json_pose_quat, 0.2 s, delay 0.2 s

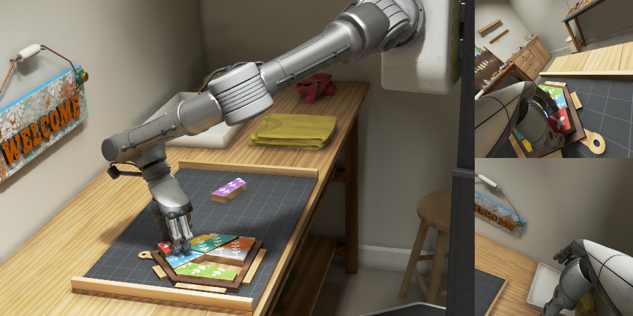R 587 61 500, 0 0 -100, 100 0 0, 104, tips 9 -10 133, 25 112 135, 7 113 135, -11 113 131. L 439 591 54, 0 -1 -100, 91 -42 0, 41, tips 14 -21 134, 26 -78 136, 7 -78 135, -11 -46 60. Camera -434 1804 890, 46 -80 -40, -88 -47 -6
{"right": {"position": [0.587, 0.061, 0.500], "rotation": [0.000, 0.707, 0.707, -0.001], "gripper": 0.104, "thumb": [0.009, -0.010, 0.133], "index": [0.025, 0.112, 0.135], "middle": [0.007, 0.113, 0.135], "ring": [-0.011, 0.113, 0.131]}, "left": {"position": [0.439, 0.591, 0.054], "rotation": [0.002, 0.844, 0.537, -0.002], "gripper": 0.041, "thumb": [0.014, -0.021, 0.134], "index": [0.026, -0.078, 0.136], "middle": [0.007, -0.078, 0.135], "ring": [-0.011, -0.046, 0.060]}}

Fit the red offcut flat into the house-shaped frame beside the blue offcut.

{"right": {"position": [0.588, 0.061, 0.500]}, "left": {"gripper": 0.050, "thumb": [0.013, -0.016, 0.134], "index": [0.026, -0.084, 0.136], "middle": [0.007, -0.084, 0.135]}}
